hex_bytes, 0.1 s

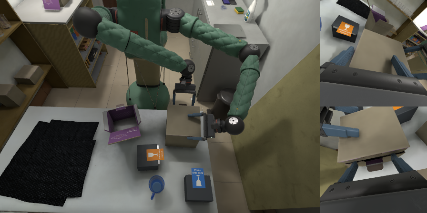R 139 743 529, -5 79 -62, -100 0 7, 96. L 162 737 385, -90 41 18, 7 -27 96, 110. Base. Camera 1657, 1 82 57, 100 -1 0

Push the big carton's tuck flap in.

7F67FD8028008008001FA7F48048028137FE828012800800800
